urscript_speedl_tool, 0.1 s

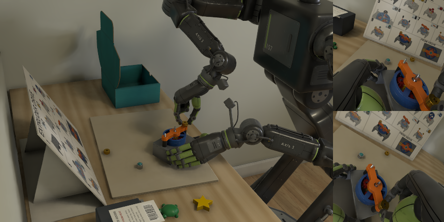R 89 619 1083, 0 100 0, -100 0 -8, 5, tips 15 34 124, 15 63 125, 6 45 63, -10 43 56, -22 42 51. L 81 681 1024, -62 54 57, 68 1 73, 96, tips 16 16 121, 22 -111 121, 5 -111 125, -12 -103 122, -28 -104 103. Base. Camera 1529, 2 48 88, 100 -5 0

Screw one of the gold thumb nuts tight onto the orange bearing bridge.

speedl(in_tool([-0.004, -0.003, 0.001, -0.05, -0.05, 2.00]), a=5) # right
rq_move(255) # right
set_thumb([0.000, 0.000, 0.000]) # right
set_index([0.000, 0.000, 0.000]) # right
set_middle([0.000, 0.000, 0.000]) # right
set_ring([0.000, 0.000, 0.000]) # right
set_little([0.000, 0.000, 0.000]) # right
speedl(in_tool([0.000, 0.000, 0.000, 0.00, 0.00, 0.00]), a=5) # left
rq_move(0) # left
set_thumb([0.000, 0.000, 0.000]) # left
set_index([0.000, 0.000, 0.000]) # left
set_middle([0.000, 0.000, 0.000]) # left
set_ring([0.000, 0.000, 0.000]) # left
set_little([0.000, 0.000, 0.000]) # left
set_base([0.000, 0.000, 0.00])
